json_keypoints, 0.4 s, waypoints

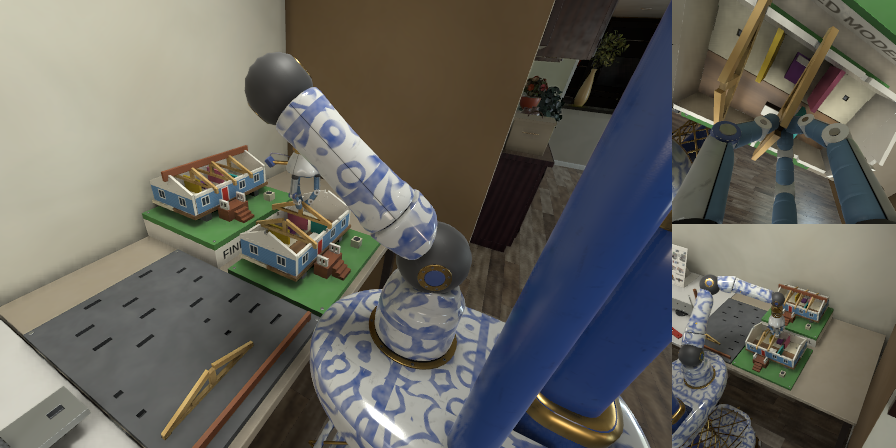R 460 -230 161, 0 4 -100, 0 -100 -4, 4, tips 0 -14 146, 8 5 145, -5 5 146. Base. Camera 27 415 558, 38 -77 -51, -88 -48 7
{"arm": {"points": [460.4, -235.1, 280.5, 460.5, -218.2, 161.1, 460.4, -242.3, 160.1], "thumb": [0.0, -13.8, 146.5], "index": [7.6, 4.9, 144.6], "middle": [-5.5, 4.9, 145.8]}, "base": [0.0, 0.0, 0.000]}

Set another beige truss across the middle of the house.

{"arm": {"points": [460.5, -238.0, 274.4, 460.5, -220.0, 155.3, 460.4, -240.0, 154.0], "thumb": [0.0, -3.5, 140.6], "index": [-2.1, -1.3, 138.7], "middle": [6.3, -3.4, 137.8]}}
